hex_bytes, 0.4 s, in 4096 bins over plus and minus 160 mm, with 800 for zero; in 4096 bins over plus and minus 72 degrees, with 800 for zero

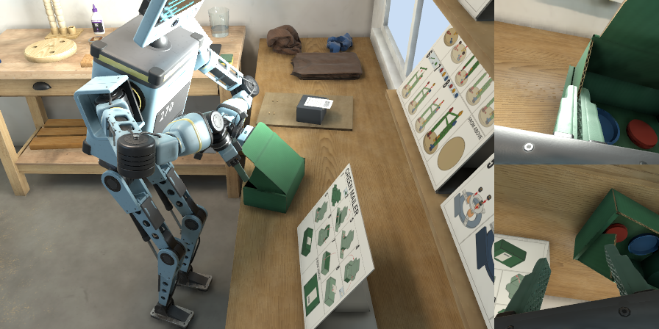R -56 955 1290, 44 90 -2, -30 17 94, 64. L 49 1028 1546, 92 21 -33, -33 -3 -94, 2. Base. Camera 1938, -2 58 81, 100 4 0

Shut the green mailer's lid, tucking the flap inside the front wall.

5C282F63C75E8AE5AA6AE800800800800800800FF1800800800
